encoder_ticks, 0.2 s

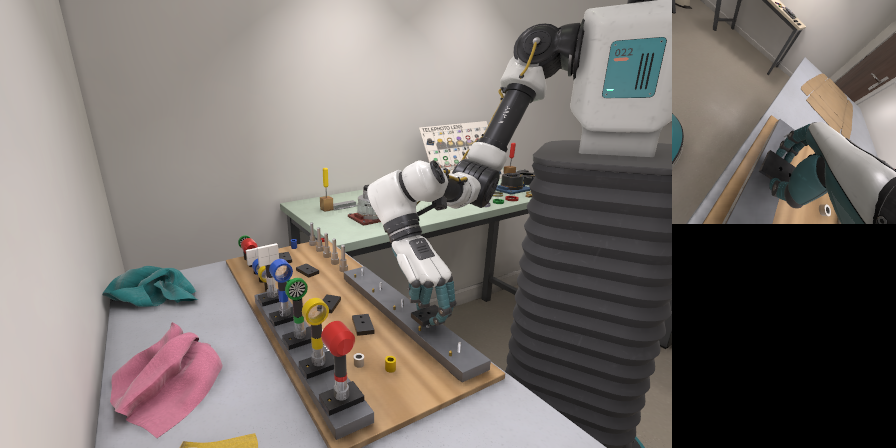R joints 22 15 87 47 -89 -57, 500 -237 70, 0 0 -100, 48 87 0, 29, tips 15 24 124, 24 68 125, 6 68 125, -10 42 56, -22 42 51. Torso joints 442. Base. Camera 1088 -24 459, -77 -54 -34, -56 83 -4
2296,2221,3035,2581,1032,1403,29,15,24,124,24,68,125,6,68,125,-10,42,56,-22,42,51,442,0,0,2048

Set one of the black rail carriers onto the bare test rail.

2295,2221,3035,2581,1033,1402,15,16,38,121,23,61,123,6,61,122,-11,42,57,-21,42,51,442,0,0,2048
